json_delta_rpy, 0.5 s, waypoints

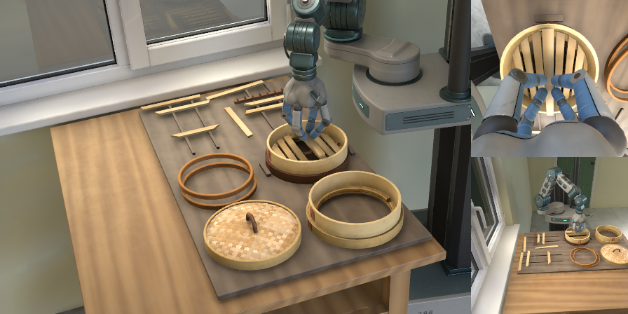R 352 213 104, 0 0 -100, 83 -56 0, 19, tips 0 -20 156, 17 0 156, 0 18 155, -19 0 156. Base. Camera 621 1754 1045, -4 -84 -54, -99 11 -8

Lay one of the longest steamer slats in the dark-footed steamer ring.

{"arm": {"position": {"x": 0.0, "y": 0.2, "z": -35.6}, "grip": 0.02, "thumb": {"thumb_x": 0.0, "thumb_y": 2.1, "thumb_z": -1.0}, "index": {"index_x": -4.8, "index_y": 0.0, "index_z": -2.1}, "middle": {"middle_x": 0.0, "middle_y": -4.9, "middle_z": -2.1}, "ring": {"ring_x": 4.9, "ring_y": 0.0, "ring_z": -2.1}}}
